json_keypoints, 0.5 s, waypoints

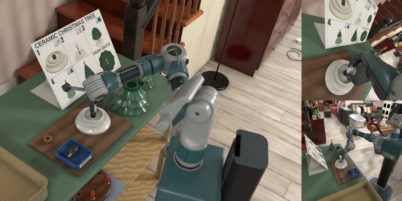R 450 -354 92, 2 -1 -100, 25 -97 1, 19, tips 15 31 124, 24 63 125, 6 65 125, -10 43 56, -22 42 51. Camera 84 654 1075, 10 -75 -65, -97 -23 11
{"arm": {"points": [448.2, -352.5, 211.7, 445.4, -334.7, 91.5, 455.2, -372.3, 92.0], "thumb": [14.6, 30.5, 123.8], "index": [24.1, 63.4, 124.8], "middle": [5.6, 65.3, 125.0], "ring": [-10.3, 42.9, 56.0], "little": [-22.0, 41.9, 50.9]}}

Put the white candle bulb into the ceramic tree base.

{"arm": {"points": [450.2, -350.4, 210.7, 456.4, -341.0, 90.6, 445.5, -362.4, 90.8], "thumb": [16.3, 42.7, 120.9], "index": [23.1, 55.6, 122.9], "middle": [5.5, 57.1, 122.2], "ring": [-10.6, 42.4, 55.6], "little": [-21.6, 41.8, 50.9]}}
